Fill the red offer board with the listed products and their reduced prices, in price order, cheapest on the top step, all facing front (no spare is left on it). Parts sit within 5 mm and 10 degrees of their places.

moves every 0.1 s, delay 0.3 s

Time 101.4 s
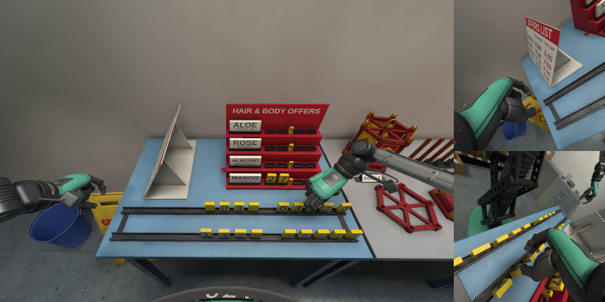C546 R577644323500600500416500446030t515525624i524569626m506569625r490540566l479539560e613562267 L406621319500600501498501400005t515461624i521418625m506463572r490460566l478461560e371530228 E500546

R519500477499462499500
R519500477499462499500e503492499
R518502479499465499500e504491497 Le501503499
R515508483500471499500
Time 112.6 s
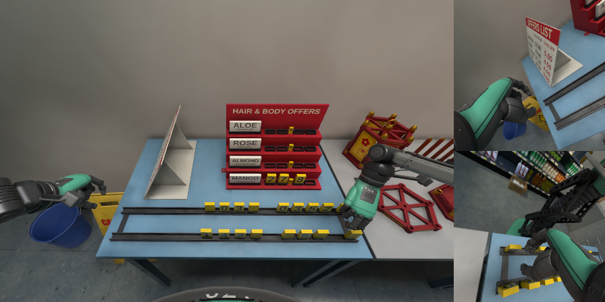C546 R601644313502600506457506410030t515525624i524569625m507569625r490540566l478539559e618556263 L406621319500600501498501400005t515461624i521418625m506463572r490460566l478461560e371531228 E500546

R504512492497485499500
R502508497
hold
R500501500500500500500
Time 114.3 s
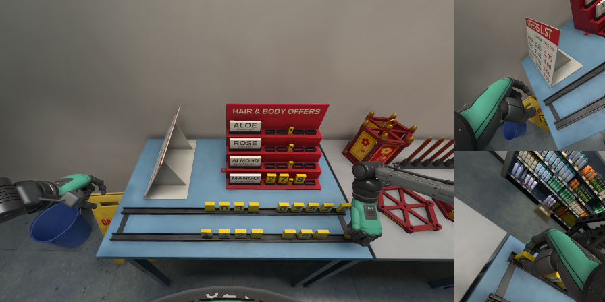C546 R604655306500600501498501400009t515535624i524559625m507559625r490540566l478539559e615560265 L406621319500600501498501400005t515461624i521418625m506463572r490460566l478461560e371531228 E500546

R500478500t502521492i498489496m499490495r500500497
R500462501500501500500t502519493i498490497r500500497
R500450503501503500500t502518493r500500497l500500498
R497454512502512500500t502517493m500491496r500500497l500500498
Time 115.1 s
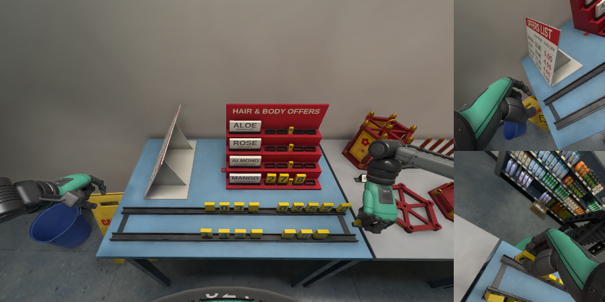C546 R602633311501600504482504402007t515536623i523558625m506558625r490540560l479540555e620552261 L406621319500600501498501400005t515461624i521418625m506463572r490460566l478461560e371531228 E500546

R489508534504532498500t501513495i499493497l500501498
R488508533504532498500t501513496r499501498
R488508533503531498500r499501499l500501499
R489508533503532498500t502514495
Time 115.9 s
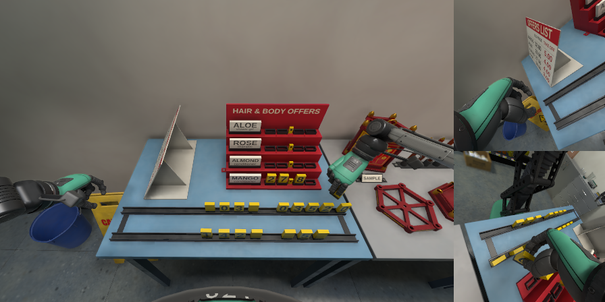C546 R594637338513599506412514455007t515536624i524557625m507558625r490542557l478542551e611558273 L406621319500600501498501400005t515461624i521418625m506463572r490460566l478461560e371531228 E500546

R493506524501535499500
R494505521501536500500
R495504518501537501500
R497503515502537502500
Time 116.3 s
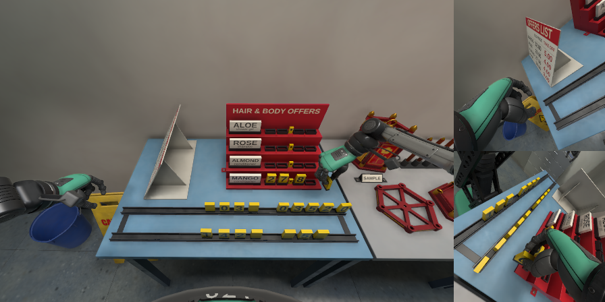C546 R591640349517599499401517502007t515536624i524557625m507558625r490543556l478542551e609559276 L406621319500600501498501400005t515461624i521418625m506463572r490460566l478461560e371531227 E500546

R497503513502537503500
R498503510503538503500e511495488
R499502507504538503500e513491486
R499501505504538503500
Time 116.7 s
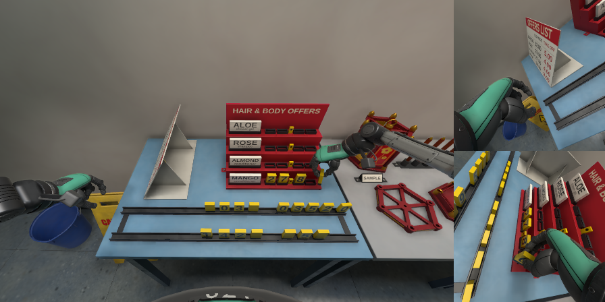C546 R589641356512599492416514552007t515536624i524557625m507558625r490543556l478542551e611560273 L406620319500600501498501400005t515461624i521418625m506463572r490460566l478461560e371531227 E500546

R499501504505537503500
R499501504505535503500
R498501503506533503500e504507489
R498505504505530502500
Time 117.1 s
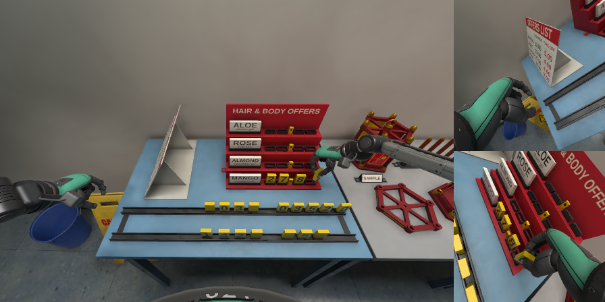C546 R588643359504600493455508589007t515536624i524557625m507558625r490543556l478542551e615557268 L406621319500600501498501400005t515461624i521418625m506463572r490460566l478461560e371531228 E500546

R499512503505525501500
R500513503503516500500
R500509501502508500500
hold
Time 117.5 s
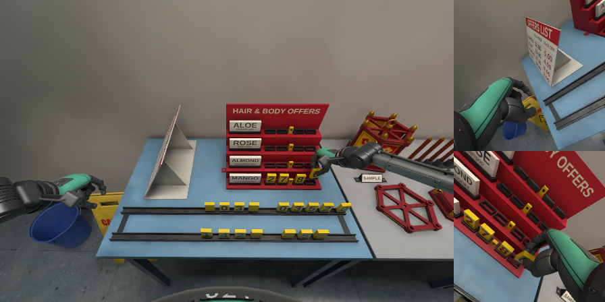C546 R587645361500600500495500600007t515536624i524557625m507558625r490543556l478542551e616560265 L406621319500600501498501400005t515461624i521418625m506463572r490460566l478461560e371531228 E500546

hold
R501500500
hold
hold
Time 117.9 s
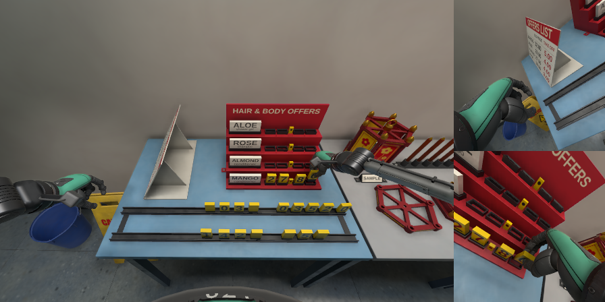C546 R587647361500600502502498600007t515536624i524557625m507558625r490543556l478542551e615562264 L406621319500600501498501400005t515461624i521418625m506463572r490460566l478461560e371531228 E500546

hold
R500504500
R501508499
R501510499
R501509500
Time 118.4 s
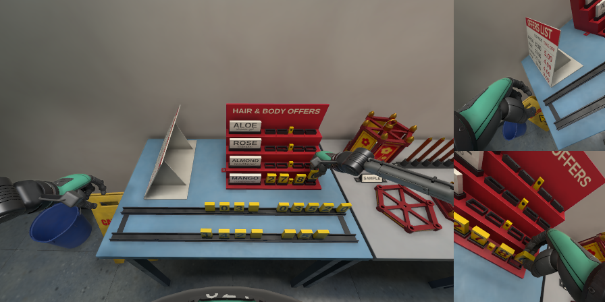C546 R587648361500600502502498600007t515536624i524557625m507558625r490543556l478542551e615562265 L406621319500600501498501400005t515461624i521418625m506463572r490460566l478461560e371531228 E500546

R500509500499500499500
R500509500
R499507500
R500505500
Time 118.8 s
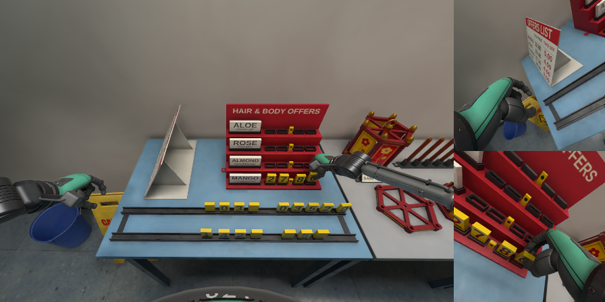C546 R588652361500600501502499600007t515536624i524557625m507558625r490543556l478542551e614564265 L406621319500600501498501400005t515461624i521418625m506463572r490460566l478461560e371531228 E500546

R500505500499499500500
hold
hold
R500504499499500500500t501511496i499495498m499496498
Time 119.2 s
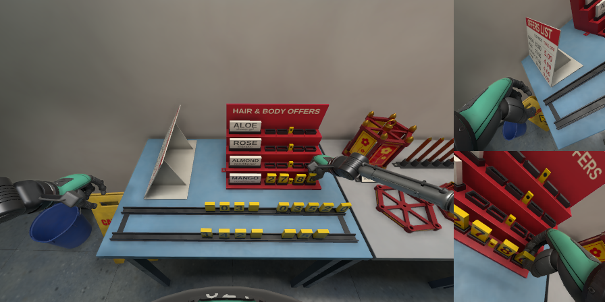C546 R588653361501600501502499600007t515536624i524557625m507557624r490543556l478542551e613565266 L406621319500600501498501400005t515461624i521418625m506463572r490460566l478461560e371531228 E500546

Rt500504499i500498500m500499500
R500504500t500499500i500501500m500501500
Rt500499500i500501500m500502500
Rt500499500i500502500m500503500
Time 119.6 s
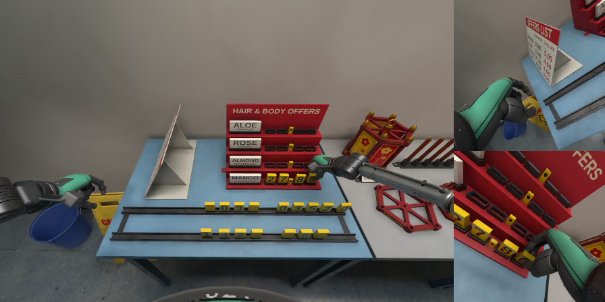C546 R588653361501600501502499600008t515535624i524558625m506557624r490543556l478542551e613565266 L406621319500600501498501400005t515461624i521418625m506463572r490460566l478461560e371531228 E500546

Rt500499500i500503500m500504501
Rt500495499i500506500m501509501r500499501l500499501
Rt500492500i500508500m501514502r500498504l500500503
Rt500492500i500507501m500517503r500499504l500499504
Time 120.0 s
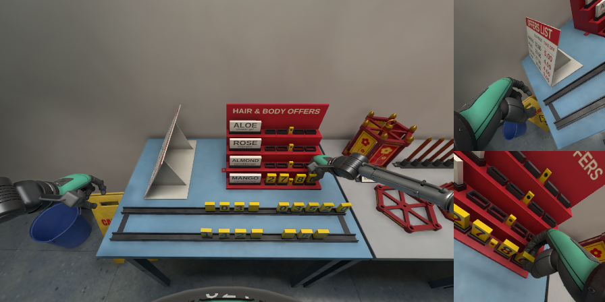C546 R588653361501600501502499600011t515532624i524559625m506557623r490543556l478542551e613565266 L406621319500600501498501400005t515461624i521418625m506463572r490460566l478461560e371531228 E500546

Rt500496500i500508501m500518504r500499507l501498506
Rt500499500i500507501m500519504r500499505
Ri500507501m500519505r500499505l500499502
R501502503i501507501m500519505r500500502l500500502
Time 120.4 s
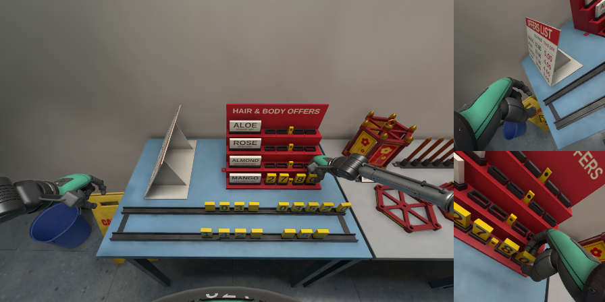C546 R588653361501600501502499600023t515525624i523564625m506560622r490541560l478541554e613565267 L406621319500600501498501400005t515461624i521418625m506463572r490460566l478461560e371531228 E500546

R501498504i501507501m500520505r500500502
R501493504m501520505
R501485503i501506501m501519505l501499501
R500477502
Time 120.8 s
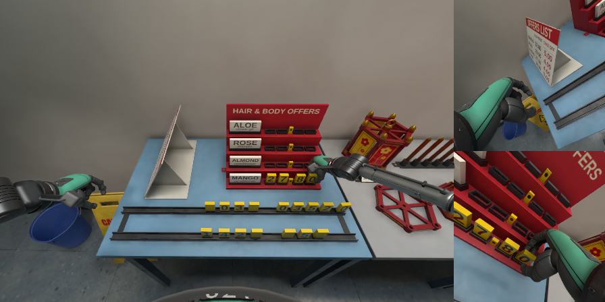C546 R588653361501600501502499600027t515525624i523568625m506565623r490540565l478540558e613565266 L406621319500600501498501400005t515461624i521418625m506463572r490460566l478461560e371531228 E500546

R500479496i500498500
R502488485i499496499m500494499
R504495469i499495499m500486497
R506498455499500500500m500486497
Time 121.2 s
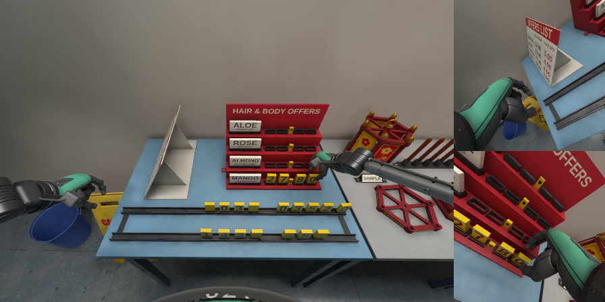C546 R588646359501600501502499600040t515525624i524574626m507585628r490540566l479539560e616561263 L406621319500600501498501400005t515461624i521418625m506463572r490460566l478461560e371531227 E500546

R507500448i500499500m500491498
R506502450
R504508459499500501500
R503513471
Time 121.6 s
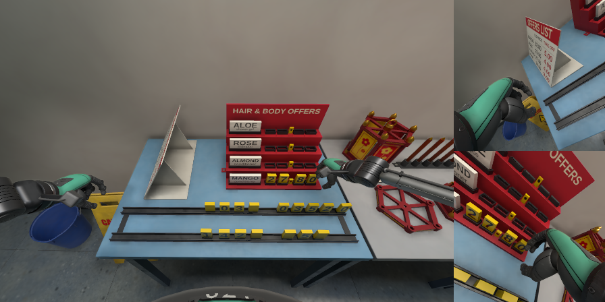C546 R590644346502600500502500600031t515525624i523569625m507571626r490540566l479539560e621557256 L406621319500600501498501400005t515461624i521418625m506463572r490460566l478461560e371531228 E500546

R501512484
R501506495
R500502500
hold
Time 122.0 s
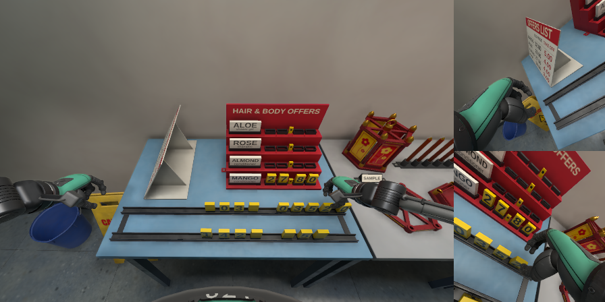C546 R591648330501600500502500600030t515525624i524569625m507569625r490540566l479539560e625551245 L406621319500600501498501400005t515461624i521418625m506463572r490460566l478461560e371531228 E500546

hold
hold
R500510501t500504500i500495500m500494500
R500519501t500509500i500490500m500489500
R499518500t500510500i500489500
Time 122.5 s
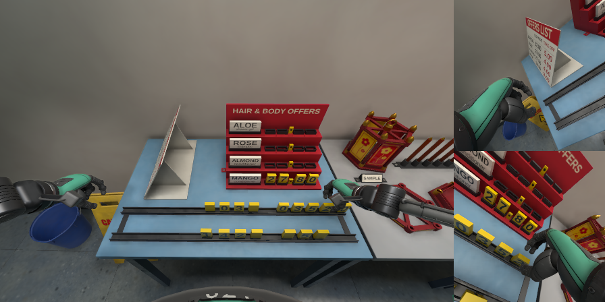C546 R591649330501600499502501600030t515525624i524569625m507569625r490540566l479539560e625551245 L406621319500600501498501400005t515461624i521418625m506463572r490460566l478461560e371531228 E500546

R500510500t500506500i500495500m500495500
R501504500t500503500i500497500m500498500
Rt500499500
Rt501507498i499495499m499495498r500500498l500500499
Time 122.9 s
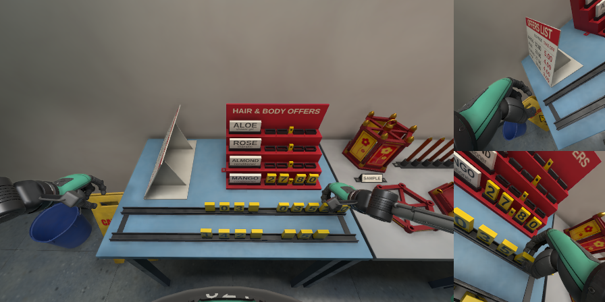C546 R591655330501600499502501600012t515533624i524559625m507559625r490540566l479539560e624555247 L406621319500600501498501400005t515461624i521418625m506463572r490460566l478461560e371531227 E500546

Rt501516494i498492497m499492496r500500497l500500497
R500499500t502520492i498491496m499491495l501500497
R500496500t501517494i499492497r500500497
R500487500t502517494i499491497m500491497r500500497l501501497
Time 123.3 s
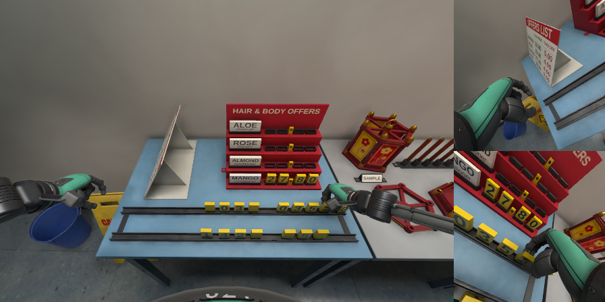C546 R591655330501600499502501600008t515535624i523557625m506557625r490540565l479539559e623555247 L406621319500600501498501400005t515461624i521418625m506463572r490460566l478461560e371531228 E500546

R500477500t502518493i499490496m500491496
R500462501r500500497
R497452503t501516494i498492497m499492496r500500497l500500498
R487453512t501515495l500500498
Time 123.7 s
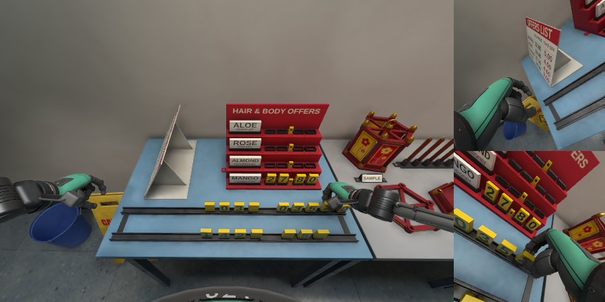C546 R591652330501600499502501600007t515535623i524557625m507557625r490540562l479539555e624554246 L406621319500600501498501400005t515461624i521418625m506463572r490460566l478461560e371531228 E500546

R475463523500500500500t501514495i498493498m499493497r500501497l500500498
R465477532t501513496l500501498
R461489537501500500500
R459497539t500512496i499493497m499494497r499501499e481528538
